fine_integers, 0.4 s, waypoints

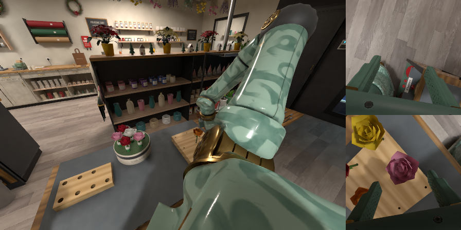R 92 -573 199, -20 -9 -98, -40 92 -1, 74. L 364 256 332, 18 30 -94, 85 -52 0, 71. Base. Head -66 32. Camera 80 -81 617, 35 -77 -54, -91 -41 0
9241,-57316,19868,5992,-28626,743,7366,36392,25572,33216,-25532,-14300,-4645,7094,0,0,0,-11439,5663

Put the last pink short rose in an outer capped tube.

7893,-57977,13179,5987,-28617,743,7366,36386,25566,33221,-25543,-14284,-4625,7094,-3,0,2,-11424,5664
